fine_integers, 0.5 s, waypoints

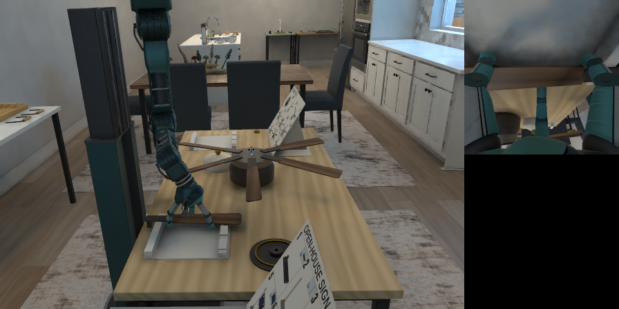R 186 -185 41, -6 34 -94, -85 47 23, 106, tips 0 -89 151, 68 39 153, -14 8 155. Base. Camera 398 -1327 723, -5 93 -37, 100 4 -3
18552,-18489,4120,-14766,25906,5033,10597,0,-8911,15086,6815,3935,15322,-1390,803,15465,0,0,0

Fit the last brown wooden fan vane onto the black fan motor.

18552,-18489,6620,-14867,25766,5071,8934,0,-8426,15107,6350,3676,15436,-263,160,14940,-7,1,5
